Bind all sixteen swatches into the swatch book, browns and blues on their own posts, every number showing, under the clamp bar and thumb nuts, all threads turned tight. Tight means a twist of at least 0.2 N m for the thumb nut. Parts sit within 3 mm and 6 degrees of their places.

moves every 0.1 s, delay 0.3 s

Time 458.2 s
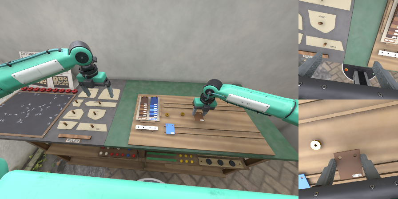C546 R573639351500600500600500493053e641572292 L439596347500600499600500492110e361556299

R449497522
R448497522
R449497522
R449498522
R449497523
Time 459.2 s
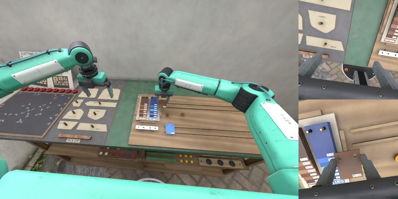C546 R519638376500600499600500493053e592574323 L439596347500600499600500492110e362556298

R465501516
R477503511
R488505505
R496503502
hold
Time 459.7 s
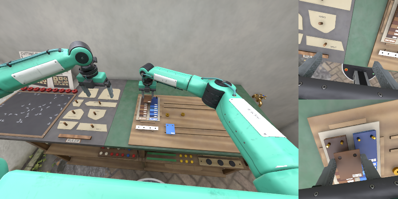C546 R495638386500600499600500493053e567574327 L439596347500600499600500492110e362556298

hold
hold
hold
R502499498
R503499498
hold
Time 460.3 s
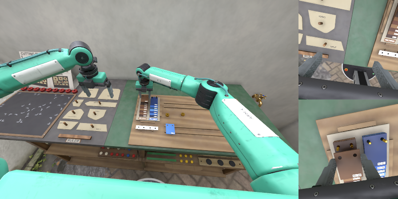C546 R493639387500600500600500493053e565574327 L439596347500600499600500492110e362556298

hold
hold
R501499500
R500499502
R500499504
R499499504
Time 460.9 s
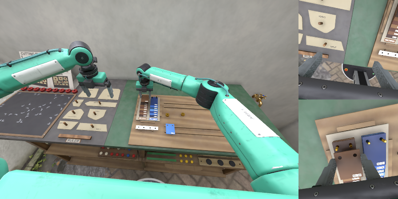C546 R494639387500600500600500493053e565574327 L439596347500600499600500492110e362556298

R499499504
R499500504
R500501504
R500501502
R501502500
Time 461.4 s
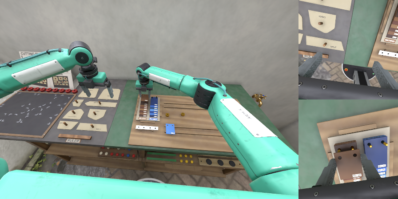C546 R493640390500600500600500493053e562574327 L439596347500600499600500492110e362556298

R501504499
R501505499
R501505498
R501505498
R501505499
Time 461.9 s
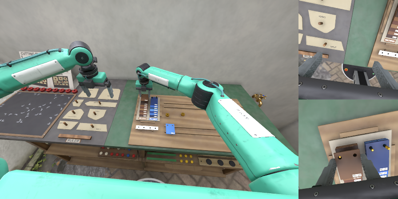C546 R493641391500600500600500493053e560575327 L439596347500600499600500492110e362556298

R501505499
R501505498
R501504498
R501503499
R501501499500500500510
